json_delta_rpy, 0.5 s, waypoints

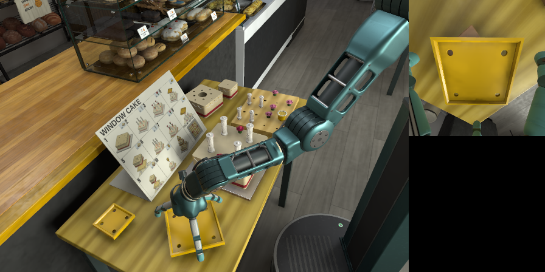R 563 188 28, 0 0 -100, -97 23 0, 148, tips 0 -108 135, 95 55 138, -94 54 138. Base. Camera 442 666 782, 10 -75 -65, -100 -7 -7

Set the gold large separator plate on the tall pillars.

{"arm": {"position": {"x": -0.4, "y": 1.8, "z": -20.7}, "rotation": {"roll": 0.0, "pitch": 0.0, "yaw": -0.6}, "thumb": {"thumb_x": 0.0, "thumb_y": 0.1, "thumb_z": 0.1}, "index": {"index_x": 0.2, "index_y": 0.3, "index_z": -0.2}, "middle": {"middle_x": -0.7, "middle_y": 0.0, "middle_z": 0.0}}}
